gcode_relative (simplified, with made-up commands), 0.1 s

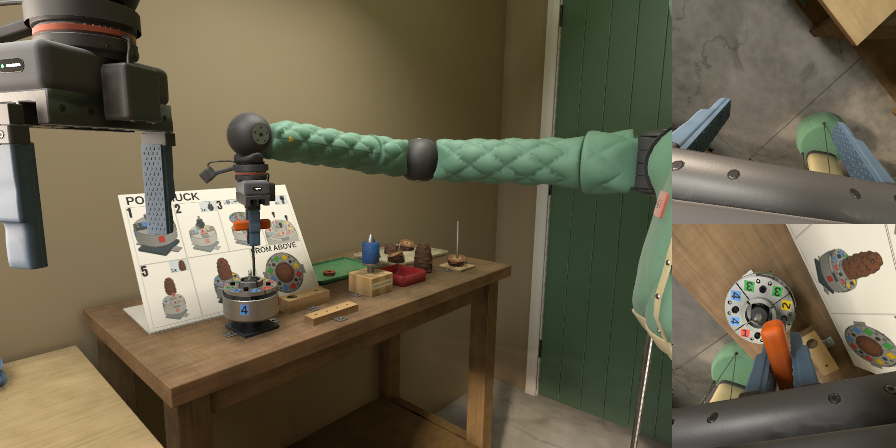R 882 7 177, 0 0 -100, 63 -78 0, 15. L 705 567 294, 0 0 -100, 0 -100 0, 110. Base. Camera 447 827 350, 30 -94 -16, -95 -30 -1

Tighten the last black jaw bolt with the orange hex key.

T1 G91 G1 X0.0 Y0.0 Z0.0 A0.0 B0.0 C0.0 S6.0
